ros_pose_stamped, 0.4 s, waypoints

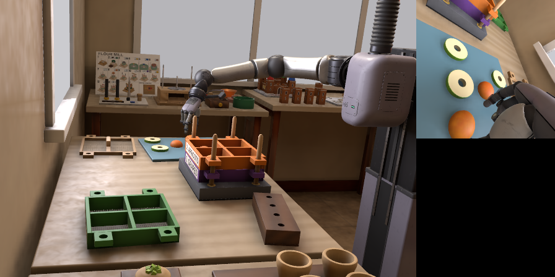R 556 -312 54, 0 0 -100, 65 76 0, 37, tips 13 6 104, 12 73 105, 5 36 62, -8 34 55. Base. Camera 857 1185 420, -23 -94 -25, -97 22 7
pose: {position: {x: 0.5560, y: -0.3123, z: 0.0537}, orientation: {x: -0.345, y: -0.938, z: -0.001, w: 0.000}}
gripper: {position: 0.0365}
thumb: {thumb_x: 0.0126, thumb_y: 0.0057, thumb_z: 0.1042}
index: {index_x: 0.0122, index_y: 0.0733, index_z: 0.1051}
middle: {middle_x: 0.0051, middle_y: 0.0362, middle_z: 0.0622}
ring: {ring_x: -0.0082, ring_y: 0.0339, ring_z: 0.0553}
base: {forward: 0.0000, left: 0.0000, turn_left: 0.000}

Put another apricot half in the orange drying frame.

pose: {position: {x: 0.5559, y: -0.3119, z: 0.0240}, orientation: {x: -0.345, y: -0.939, z: -0.001, w: 0.000}}
gripper: {position: 0.0275}
thumb: {thumb_x: 0.0126, thumb_y: 0.0116, thumb_z: 0.1042}
index: {index_x: 0.0122, index_y: 0.0669, index_z: 0.1051}
middle: {middle_x: 0.0051, middle_y: 0.0362, middle_z: 0.0623}
ring: {ring_x: -0.0082, ring_y: 0.0339, ring_z: 0.0549}
